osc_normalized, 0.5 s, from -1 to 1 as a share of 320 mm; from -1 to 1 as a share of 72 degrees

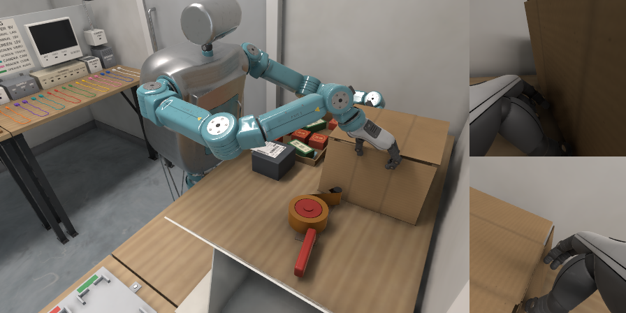R 709 -12 169, -1 36 -93, 100 -4 -2, 62, tips 15 8 124, 21 85 125, 4 85 125. L 701 248 21, 2 -74 -67, -100 -4 1, 43, tips 16 -7 124, 16 -86 126, 6 -44 74. Base. Camera 829 -737 645, -53 63 -57, 79 61 -6

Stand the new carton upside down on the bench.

[0.003, -0.116, -0.089, 0.368, 0.195, -0.052, -0.31, 0.000, 0.000, 0.000, 0.000, 0.000, 0.000, 0.000, 0.000, 0.000, 0.001, 0.026, 0.100, -0.073, 0.187, 0.017, 0.13, -0.003, -0.002, 0.000, 0.000, 0.004, 0.000, 0.000, 0.000, 0.000, 0.000, 0.000, 0.000]
